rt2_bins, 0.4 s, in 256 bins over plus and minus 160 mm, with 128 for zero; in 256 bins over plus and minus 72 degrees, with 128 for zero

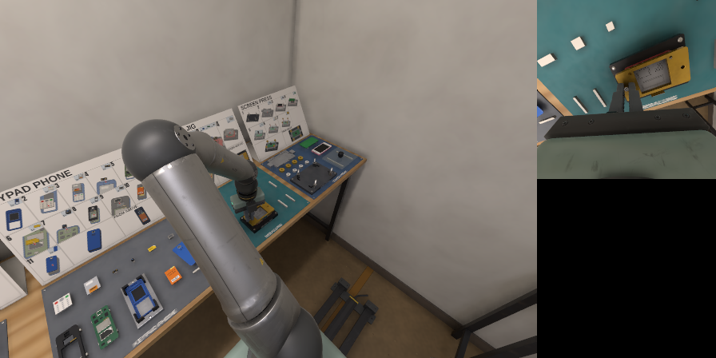R 422 -216 46, 0 0 -100, -30 -95 0, 7. Base. Camera -7 92 707, 54 -51 -67, -69 -72 0

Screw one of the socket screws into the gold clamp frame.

0 128 128 128 128 128 148 203 128 128 128
